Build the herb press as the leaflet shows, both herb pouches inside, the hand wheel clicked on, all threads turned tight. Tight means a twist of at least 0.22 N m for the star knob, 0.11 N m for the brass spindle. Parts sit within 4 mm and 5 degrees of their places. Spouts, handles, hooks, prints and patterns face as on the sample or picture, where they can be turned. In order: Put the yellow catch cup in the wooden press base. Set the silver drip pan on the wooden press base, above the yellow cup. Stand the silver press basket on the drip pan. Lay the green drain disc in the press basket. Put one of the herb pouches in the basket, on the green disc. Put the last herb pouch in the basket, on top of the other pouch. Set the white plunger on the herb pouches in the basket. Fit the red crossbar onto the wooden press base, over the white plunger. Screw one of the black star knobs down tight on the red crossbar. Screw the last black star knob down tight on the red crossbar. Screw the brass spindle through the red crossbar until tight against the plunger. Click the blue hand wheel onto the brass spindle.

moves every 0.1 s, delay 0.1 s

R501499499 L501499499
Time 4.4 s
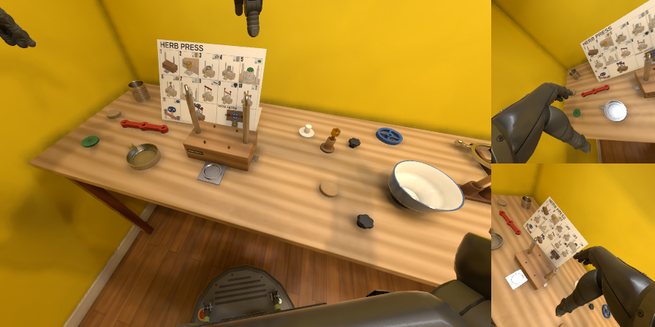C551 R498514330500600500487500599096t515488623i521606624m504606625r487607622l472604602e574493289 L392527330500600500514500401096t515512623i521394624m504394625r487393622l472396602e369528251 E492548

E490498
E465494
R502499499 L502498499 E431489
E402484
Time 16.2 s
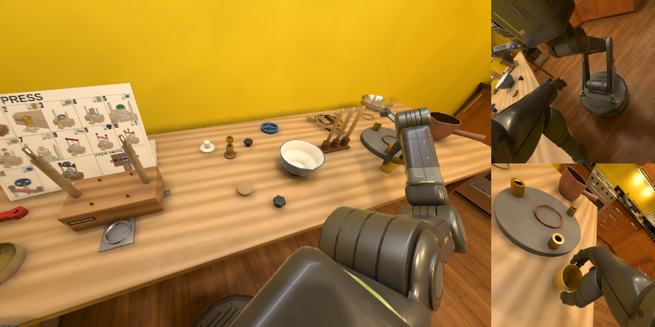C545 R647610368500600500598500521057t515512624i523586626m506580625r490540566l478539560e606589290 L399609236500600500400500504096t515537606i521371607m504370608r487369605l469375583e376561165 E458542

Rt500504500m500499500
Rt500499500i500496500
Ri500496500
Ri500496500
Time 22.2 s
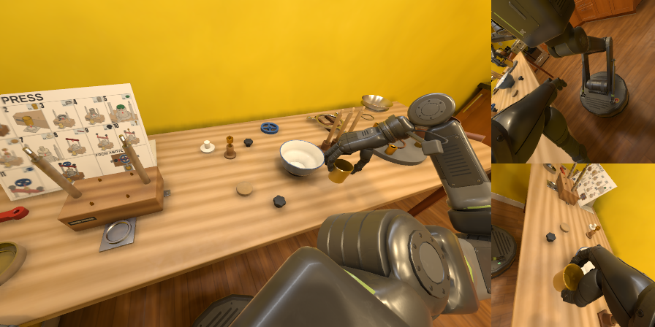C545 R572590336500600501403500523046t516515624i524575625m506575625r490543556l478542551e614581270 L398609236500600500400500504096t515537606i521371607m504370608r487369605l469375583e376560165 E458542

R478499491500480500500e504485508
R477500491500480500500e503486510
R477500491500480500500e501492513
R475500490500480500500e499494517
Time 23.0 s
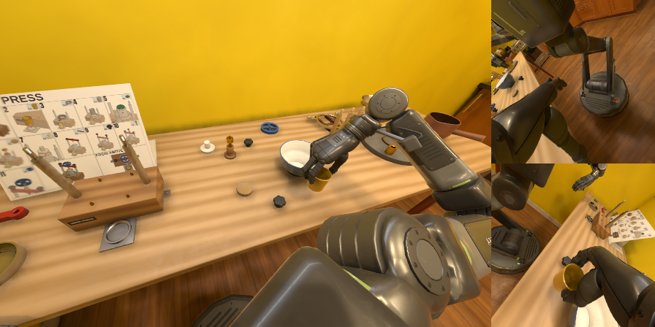C545 R552591327500600501406501467046t516515624i524575625m506575625r490543556l478542551e615573281 L399609236500600500400500503096t515537606i521371607m504370608r487369605l469375583e376560165 E458542

R483504493500490500500
R491502496
R496500499
hold
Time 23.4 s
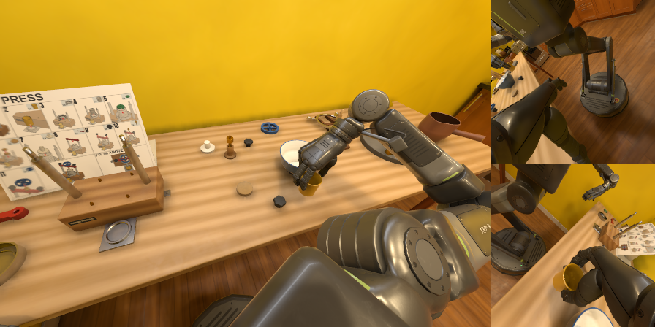C545 R547592324500600501410501456046t516515624i524575625m506575625r490543556l478542551e614571286 L399609236500600500400500504096t515537606i521371607m504370608r487369605l469375583e376560165 E458542

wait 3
R499500501
Rt502519497i497490499m500491497
hold
hold
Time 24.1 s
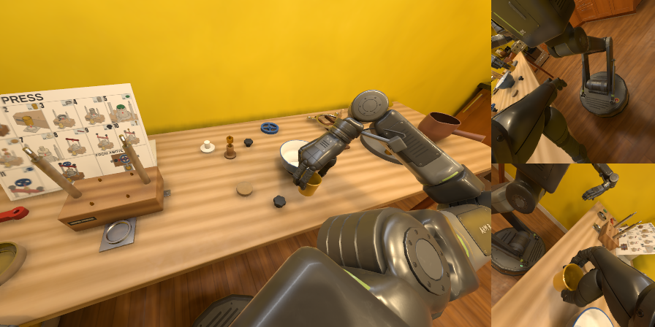C545 R547592325500600501410500456046t516515624i524575625m506575625r490543556l478542551e614571286 L399609236500600500400500504096t515537606i521371607m504370608r487369605l469375583e376560165 E458542

B502503497
B506511488
R498499500 B513522475
B520533462
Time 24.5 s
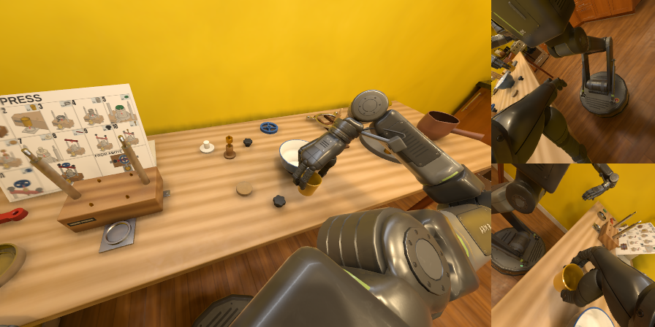C545 R546593325500600501410500456046t516514624i523576626m506575625r490543556l478542551e612571286 L398608236500600500400500504096t515537606i521371607m504370608r487369605l469375583e375560164 E458542

B526542451
B531549443
B534554437
Rt500520497 B535555437
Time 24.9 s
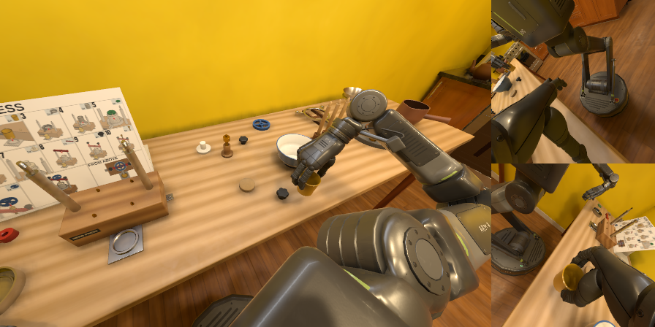C545 R546592325500600501410500456046t516514624i523576626m506575625r490543556l478542551e613571287 L398609236500600500400500503096t515537606i521371607m504370608r487369605l469375583e375560165 E458542

B535554437
B532550441
B527543449
B522536458
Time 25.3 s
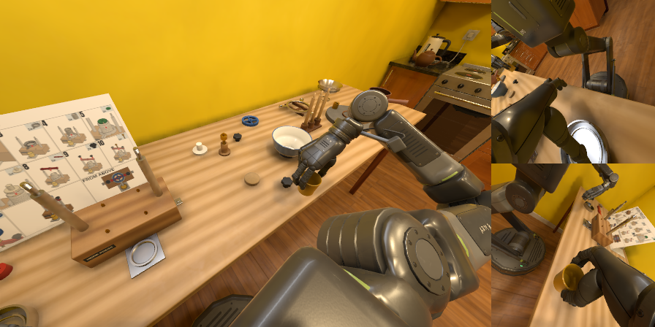C544 R547592325500600501410501456046t516514624i523576626m506575625r490543556l478542551e615571287 L399609236501600500400501504096t515537606i521371607m504370608r487369605l469375583e377560166 E458542

B515525471
B508514484
hold
hold
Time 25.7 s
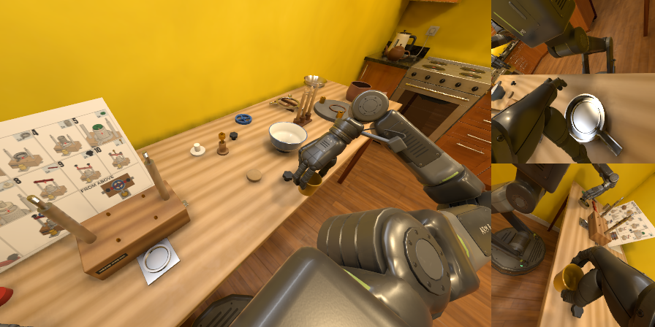C545 R547592325500600501410501456046t516514624i523575626m506575625r490543556l478542551e616572286 L399609236501600500400501504096t515537606i521371607m504370608r487369605l469375583e378560166 E458542

Rt499520496i499490498m501491497
hold
hold
hold
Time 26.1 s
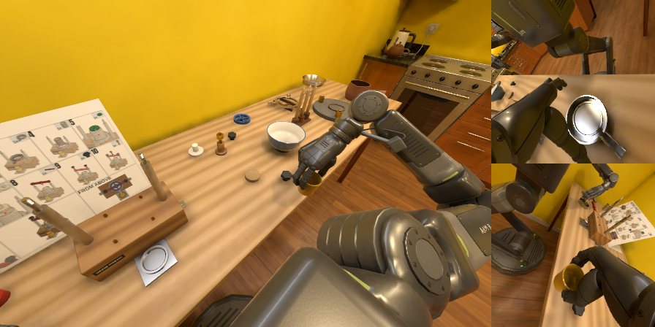C545 R546593325500600501410500456046t514514624i523575625m506575625r490543556l478542551e613571286 L398609236500600500400500503096t515537606i521371607m504370608r487369605l469375583e375560165 E458542

hold
Rt502520497
hold
hold
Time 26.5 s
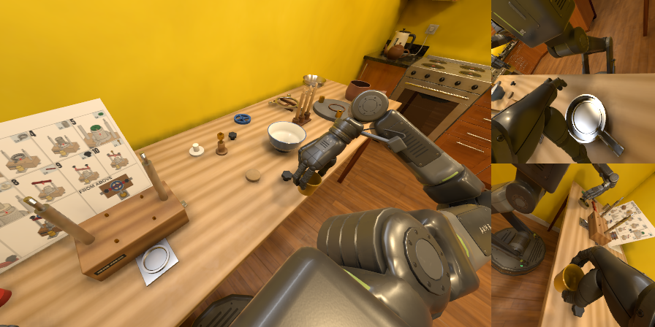C545 R547592325500600501410500456046t514514624i523575625m506575625r490543556l478542551e614571286 L399609236500600500400500503096t515537606i521371607m504370608r487369605l469375583e376560165 E458542

E502501
E518502
E547505
E581507
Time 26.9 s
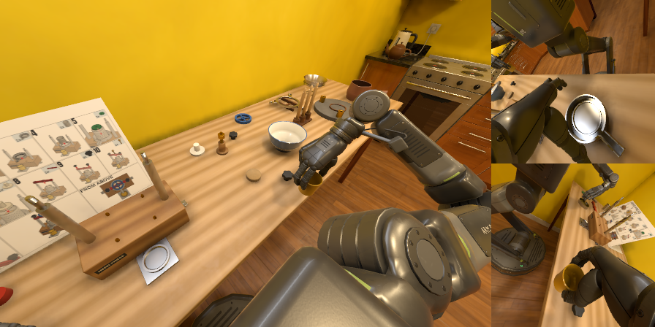C545 R548592324500600501410500457046t514514624i523575625m506575625r490543556l478542551e615571284 L399609237500600500400500505096t515537606i521371607m504370608r487369605l469375583e375560167 E459542

E606509
E615510
E603509
Rt503520497 E573507
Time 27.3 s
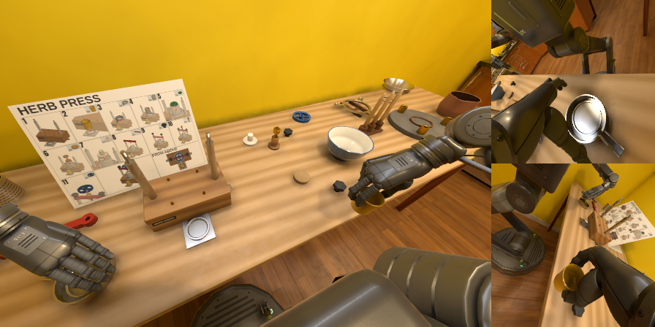C547 R581591298500600501400500494046t514514624i523575625m506575625r490543556l478542551e628570237 L410608273500600500409500542096t515537606i521371607m504370608r487369605l469375583e362559216 E481544

hold
hold
hold
hold
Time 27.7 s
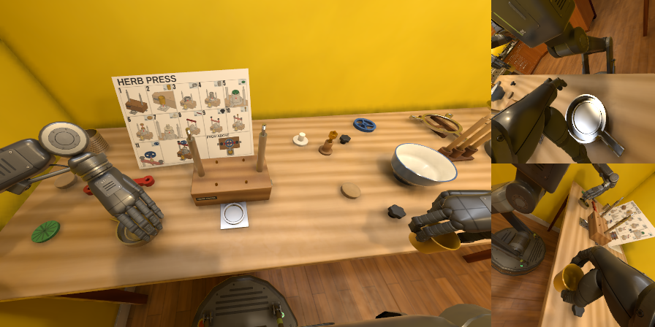C549 R596590276501600501402500519046t516514624i523575625m506575624r490543556l478542551e627569204 L425607294500600500422500563096t515537606i521371607m504370608r487369605l469375583e364558250 E495545

hold
hold
R499497501
R499488501
R498477501
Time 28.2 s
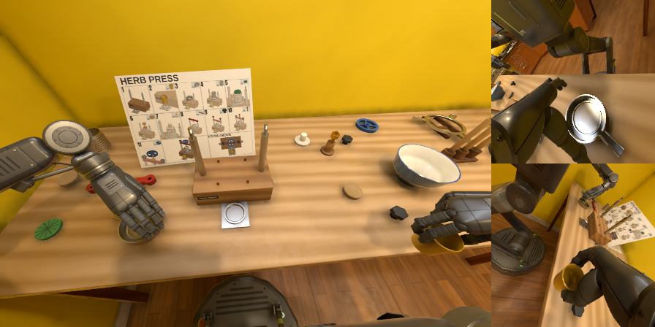C549 R597590275501600501402500519046t516514624i523575625m506575624r490543556l478542551e627569204 L425607294500600500423500563096t515537606i521371607m504370608r487369605l469375583e364558251 E495545

R492464503
R484456505
R472458507e511488529
R461466510e510485535
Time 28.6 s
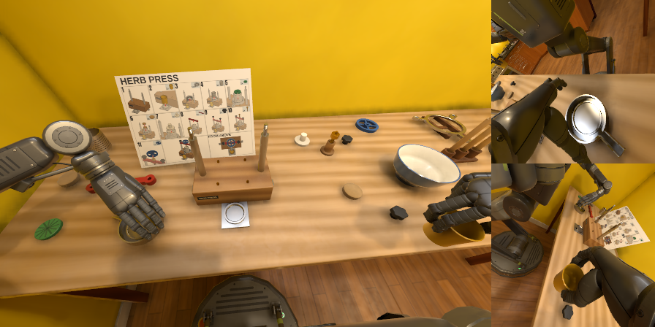C549 R592575276501600501402500519046t516514624i523575625m506575624r490543556l478542551e630566210 L425607294500600500423500563096t515537606i521371607m504370608r487369605l469375583e364558251 E495545

R453476512e509483536
R448485513
R447496513
R446501513
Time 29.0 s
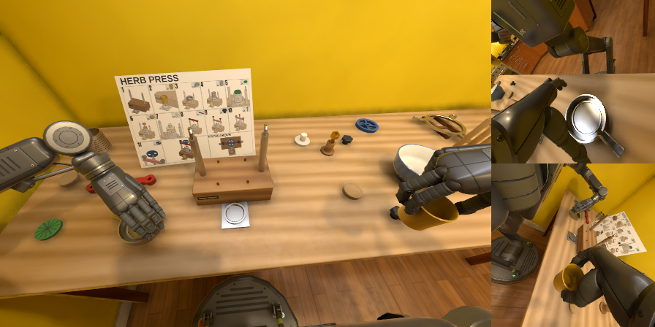C549 R573566281501600500402501519046t516514624i523575625m506575624r490543556l478542551e634559224 L425607294500600500423500563096t515537606i521371607m504370608r487369605l469375583e364558251 E495545

R447507513
R447510514
R447513514
R448515513500501501500
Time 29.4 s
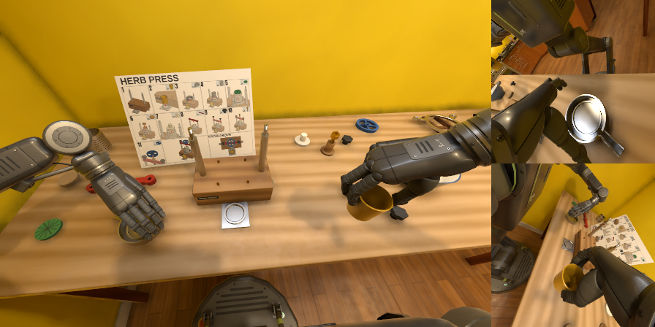C549 R551569286501600500402501519046t516514624i523575625m506575624r490543556l478542551e634549241 L425607294500600500423500563096t515537606i521371607m504370608r487369605l469375583e364558251 E495545

R448517513t500520497m500492498
R449518513e480480553
R450520513e475480553
R450521513
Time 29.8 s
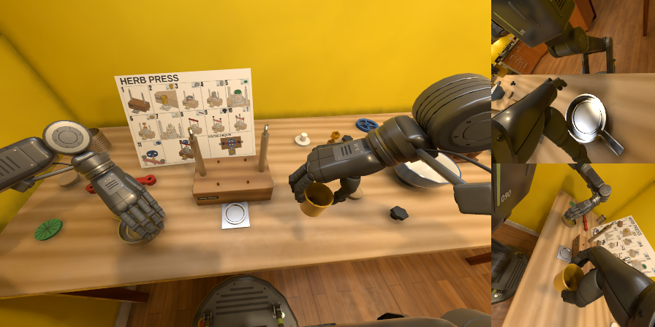C549 R530576291501600499402501520046t515514624i523575625m506575625r490543556l478542551e628541263 L425607294500600500423500563096t515537606i521371607m504370608r487369605l469375583e364558251 E495545

R452523512
R451525512
R453525512
R454527512e456499543
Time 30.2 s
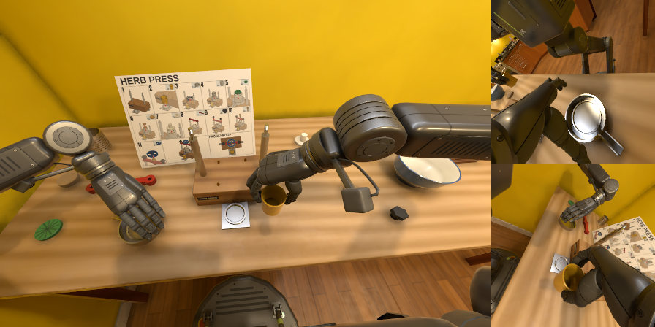C549 R510586296501600499402501520046t515514624i523575625m506575625r490543556l478542551e614536285 L425607294500600500423500563096t515537606i521371607m504370608r487369605l469375583e365558251 E495545

R458528512
R462529510
R474526507
R488522504
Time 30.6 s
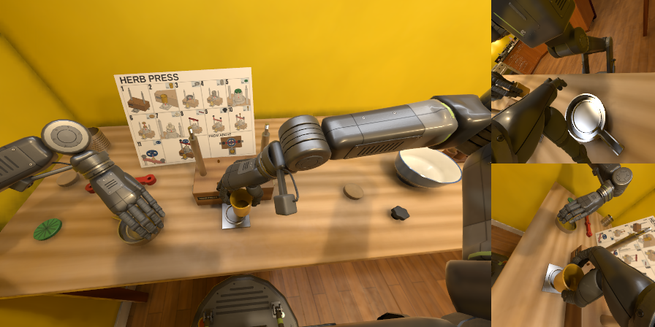C549 R493597299501600499402501520046t515514624i523575625m506575625r490543556l478542551e596537300 L425607294500600500423500563096t515537606i521371607m504370608r487369605l469375583e365558250 E495545

R498512502
R501504501
hold
hold
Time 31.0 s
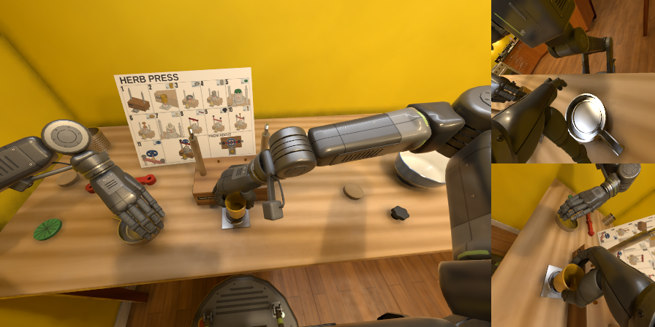C549 R491602300500600500402500520046t515514624i523575625m506575625r490543556l478542551e592541303 L425607294500600500423500563096t515537606i521371607m504370608r487369605l469375583e365558250 E495545

hold
hold
R502499498
R503499498
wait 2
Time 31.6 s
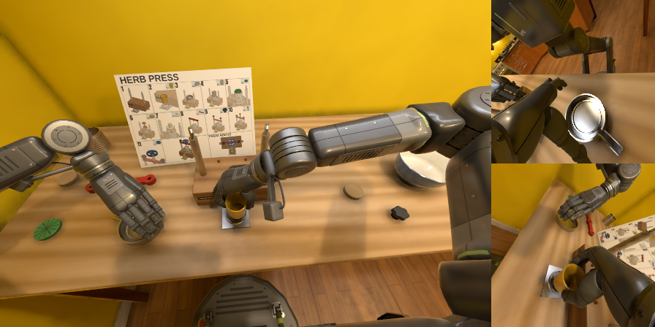C549 R491602300500600500402500520046t515514624i523575625m506575625r490543556l478542551e592541303 L425607294500600500423500563096t515537606i521371607m504370608r487369605l469375583e365558250 E495545

hold
R500503499500500502500
R498506499500500503500
R499506499
R500503500t502520497
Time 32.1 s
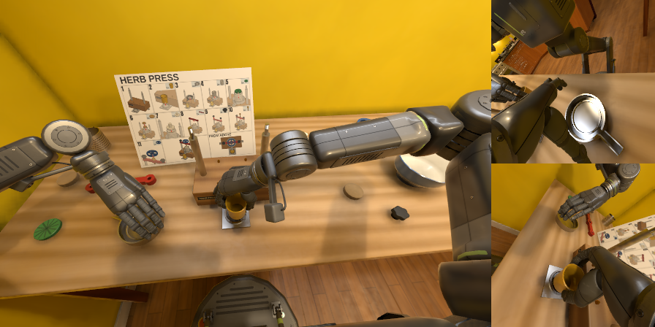C549 R491603300498600500402498520046t515514624i523575625m506575625r490543556l478542551e593543303 L425607294501600500423500563096t515537606i521371607m504370608r487369605l469375583e365558250 E495545

R501504500
R501505499
R501506499
R501505499
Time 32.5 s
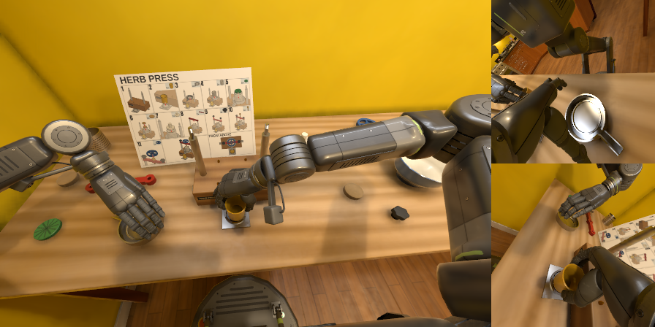C549 R491605300498600500402498520046t515514624i523575625m506575625r490543556l478542551e593544303 L425607294500600500423500563096t515537606i521371607m504370608r487369605l469375583e365558250 E495545

hold
R501501499
hold
hold
Rt501510499i499495499m500496499 L501505498t500495505i500506505m500504505r500506505l501504505
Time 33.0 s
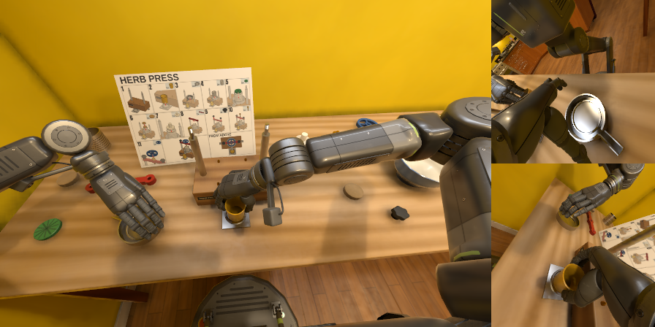C549 R490607300498600500402498520046t515515624i523575625m506575625r490543556l478542551e592545303 L425607294500600500423500563096t515537606i521371607m504370608r487369605l469375583e365558250 E495545

Rt501500500i500500501m500499500 L501512498500501500500
Rt500499500i500501500m500501500 L500515498i500506505m500505505r500506505
Rt500498500i500501500m500501500 L501514499t500497502i500505504m500506504r500505504l502504505
Rt500498500i500502500m500502500 L501512499t500497502i500505504m500507504r500505504l501505505
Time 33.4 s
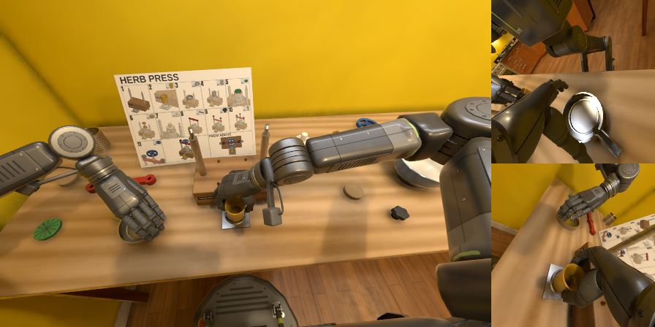C549 R490607300498600500402498520048t515513624i523577626m506576625r490543556l478542551e592545303 L425611293501600500423501564096t515532611i521376612m504374613r487375610l470379588e365559250 E495545

Rt500497500i500502500m500502500 L501510499t500497502i500505504m500506504r500505504
Rt500493500i500509500m501509500r500498504l501498502 L501509499t500497502i500506504m500505504r500505504l500504504
Rt500493500i500510500m501510500r500499503l501497503 L501507499t500497502i500506504m500504503r500506504l500504504
Rt500495500m500508500r500498507l500498505 Lt500497502i500506504m500505503r500506504l501504504
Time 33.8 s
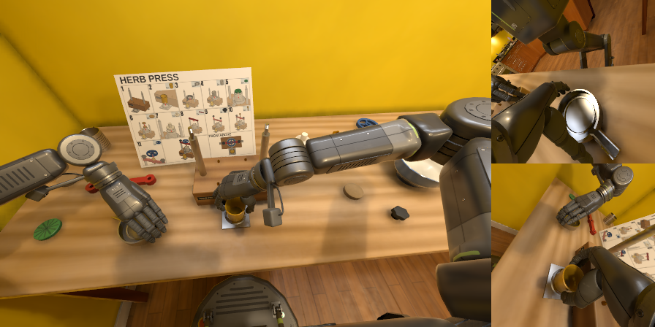C549 R490607300498600500402498520056t515510624i524581626m506581625r490543557l478541552e592546303 L425616293501600500423501564096t515528614i521383617m504382618r488381615l471384593e365561250 E495545

Rt500498500 L501500499t500496502i500506503m500505503r500506503l501505504
Rr500500504l500500502 Lt500495503i500506504m500505503r500506503l500505504
Rr500500502l501500502 Lt500495503i500501501m500505503r500506503
Rr500500502 Lt500496503m500505503l500506504
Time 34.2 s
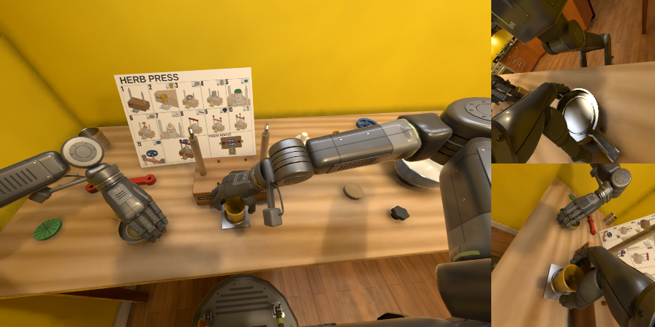C549 R490607300498600500402498520069t515505624i524589626m506588625r490541563l478539556e592546303 L425617293501600500423501564096t515523617i521389621m504388622r488389619l472390598e365561250 E495545

Rl501500502 Lt500496502m500505502r500504502l500507504
Rr500500502l500500502 Lt500496502m500505501r500504501
Lt500494503m500505501r500504500l500502501
Lm500504501r500505500l500499500
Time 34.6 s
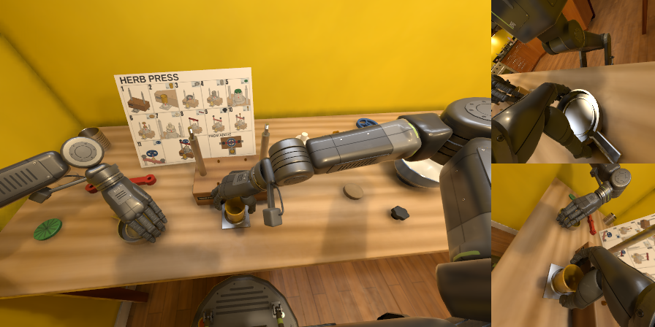C549 R490607300498600500402498520069t515505624i524589626m506588625r490541565l479539559e592546303 L425617293501600500423501564096t515518620i521388622m504394625r488394622l472398603e365561250 E495545

Lt500500499m500501501r500505500
Lt500492502i500508503m500503500r500502500l500502502
Lt500484504i500512504m500506500
Lt500477505i500515505m500508501
Li500512504
L501496500i499512504m500508501
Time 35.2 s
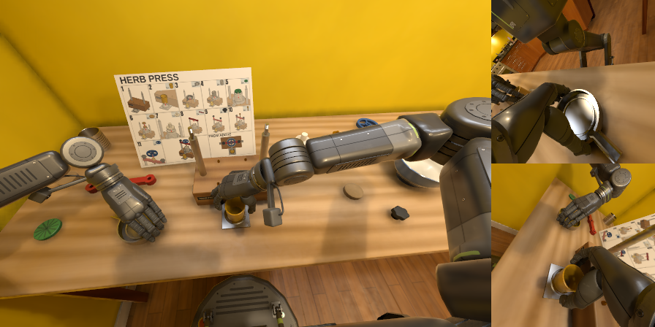C549 R490607300498600500402498520069t515505624i524589626m506588625r490541566l478539559e592546303 L425617293501600500423501564096t515514621i521391623m504396625r488400622l472400604e365561250 E495545

L501490499t501481503i499514504
L501481499t500482503i499515504m500510500
L501474499
L501473500
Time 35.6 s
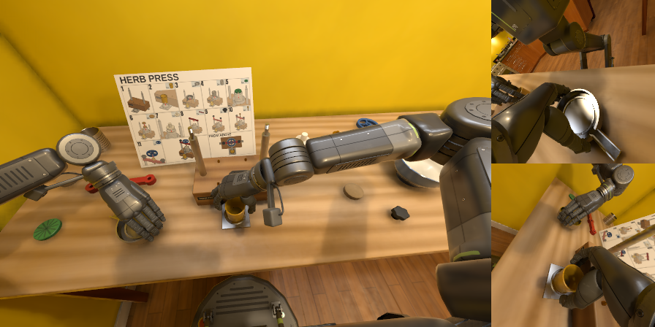C549 R490607300498600500402498520069t515505624i524589626m506588625r490541566l478539559e593546303 L425613293501600500423501564096t516512622i521390622m503395625r488399621l472400604e365560250 E495545

L501477499
L501486499
Lt499483503m501511501
hold
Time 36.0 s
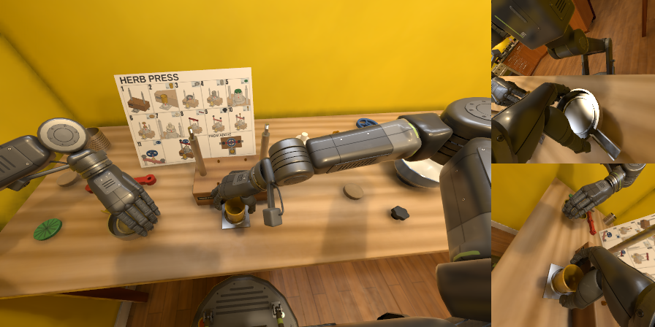C549 R490607300498600500402498520069t515505624i524589626m506588625r490541566l478539559e592546303 L425605293501600500423501564096t516512622i521391622m503395625r488399621l472400604e365558250 E495545

hold
hold
hold
L503497498
Le500497500
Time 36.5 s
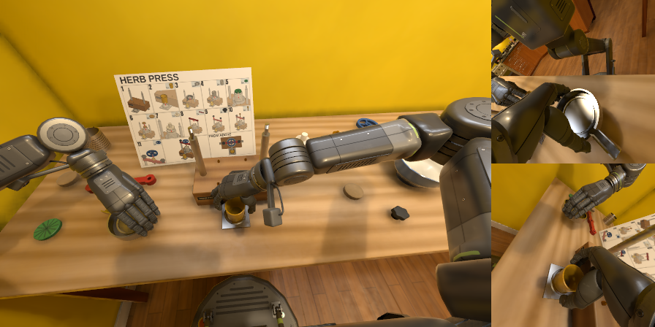C549 R490607300498600500402498520069t515505624i524589626m506588625r490541566l478539559e593546303 L425605293501600500423501564096t516512622i521391622m503395625r488399621l472400604e365558250 E495545

Lt498483502m502512501
L502498499r500504501
hold
Lt497485502i498516505m501514501
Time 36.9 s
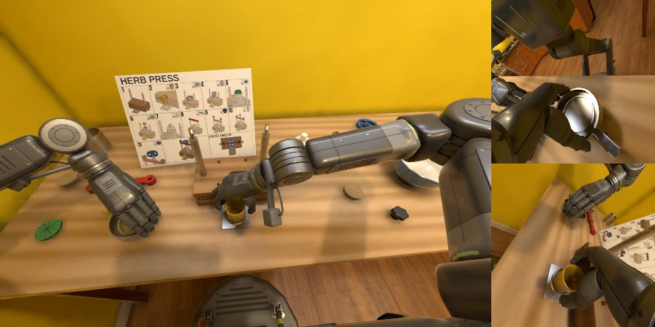C549 R490607300498600500402498520069t515505624i524589626m506588625r490541566l478539559e592546303 L426605293501600500423501564096t516511623i522389622m504393625r487399622l472400604e365558250 E495545

R501494499t500494500i500506499m500506500 L501492499
R501483499t500492500i500508499m500508500 L501481499500499501500
R508473501500503500500i500507500 L507471496500494501500
R520467503500508500500e520479485 L517465491500487500500
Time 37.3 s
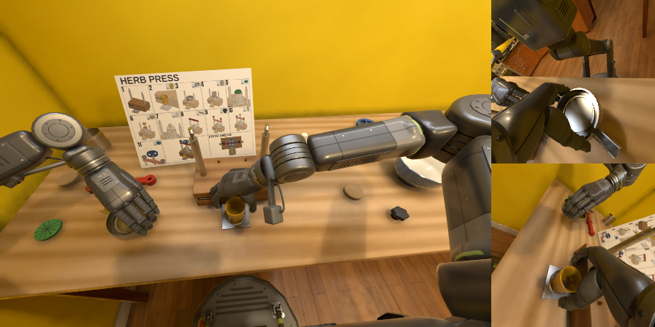C549 R491603300498600500402498520081t515499624i524595625m506595625r490541566l478539559e593544303 L426601293500600500422500563096t516512623i521389622m504393625r487399622l472400604e365557250 E495545

R535469506500512500500e532483475 L526466487500483500500t496486502i499517505
R546476508501514500500e542489466 L531472486500481500500e497490493
R551485509500516500500 L533480488500480500500e498490495
R551490510500517500500 L532484491500480500500e499493498
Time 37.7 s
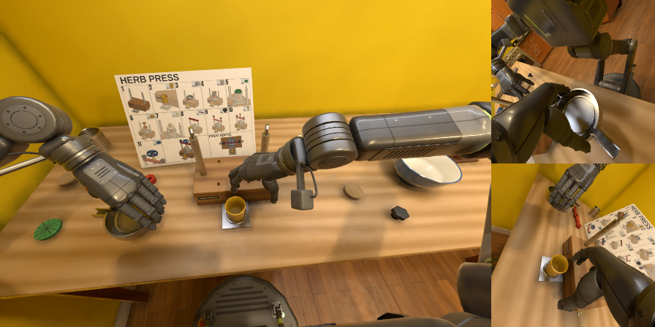C549 R505592303498600501407498537085t515497624i524597626m506596625r490541566l478539559e605538294 L436589288500600500409500542096t515512623i521389622m504393625r487400622l472400604e364553248 E495545

R549494510499518499500 L530488494500481500500e500496502
R548496510500519499500 L529489496500481499500
R546497509500519499500 L529489498500480499500
R545498509500518499500 L528490500500480500500
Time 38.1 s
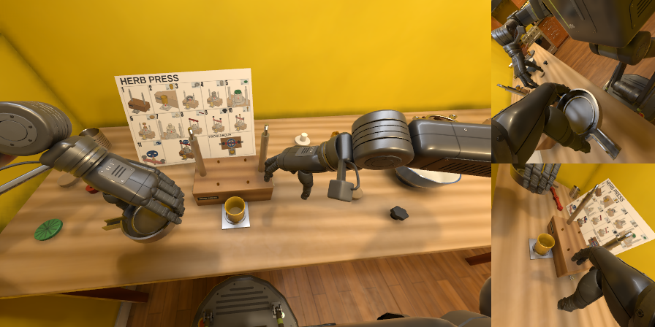C549 R525590308498600501420498560085t515497624i524597626m506596625r490541566l478539559e621540276 L448585286500600500401500516096t515512623i521390622m504394625r487400622l472400604e364551249 E495545

R545499509500519499500 L528491503500480500500
R544501509500519499500 L526491505500481499500
R543503509499518499500 L525492507500481499500
R545504510499518499500 L525492509500480500500
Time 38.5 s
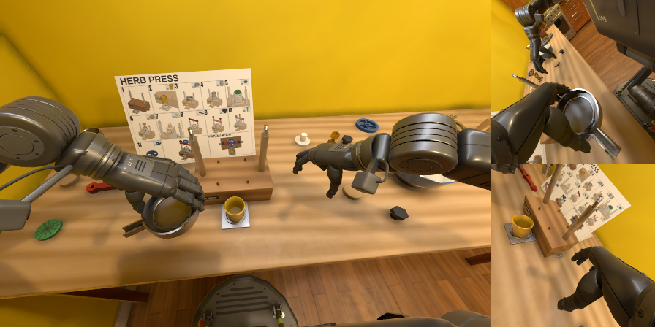C549 R544590311499600501439499579085t515497624i524597626m506596625r490541566l478539559e629545260 L459581288500600500401500488096t515512623i521390622m504394625r487400622l472400604e366549255 E495545

R546505510500519500500 L524493512500480500500
R548506510500519500500 L523493514500480500500e514485524
R549509510500519499500 L522493516500480499500
R550511510500517499500 L521493517500480499500
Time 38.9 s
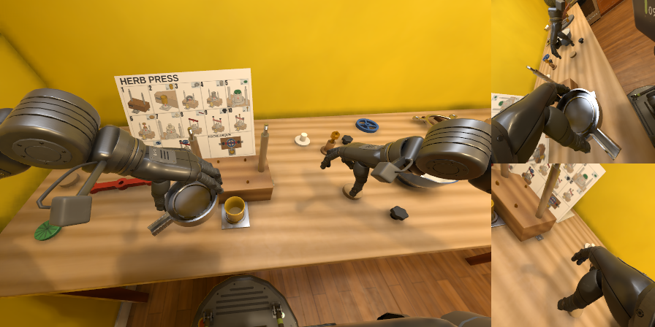C549 R563593316499600501462499592085t515497624i524597626m506596625r490541566l478539559e633550245 L469579293500600500408500461096t515512623i521390622m504394625r487400622l472400604e371544265 E495545

R548516510500516499500 L519495519500480500500t498486502i498517505r502503500
R542522509500513499500e500507480 L517496521500480500500
R530524507500510500500 L516496524500480500500
R516523504500506500500 L515497525500480500500
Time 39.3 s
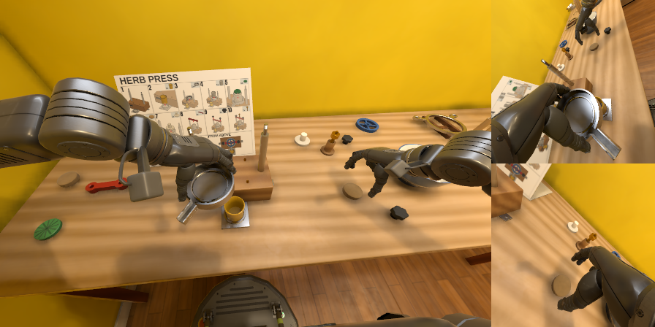C549 R582600319500600500482500598085t515497624i524597626m506596625r490541566l478539559e634553233 L477577301500600500423500436096t515512623i521389622m504394625r488399621l472400604e379538275 E495545

R504516501 L514498527501481500500
L513501529501481500500e523491519
Re499497501 L512505531500481499500e525493519
Re500503500 L511509534500480500500e514497511
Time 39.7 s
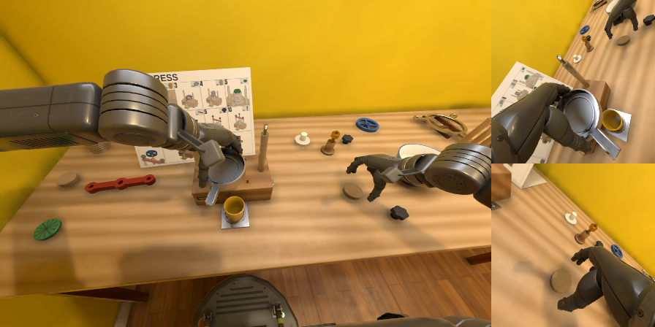C549 R584606320500600500486500599085t515497624i524597626m506596625r490541566l478539559e634553232 L483577313500600501443500417096t515512623i521389622m504394625r488399621l472400604e389535284 E495545

L509518532500481500500e523505518
L506527529501483501500e521512517
R499499500 L504532520501488500500e515518513
L500529509e507518507
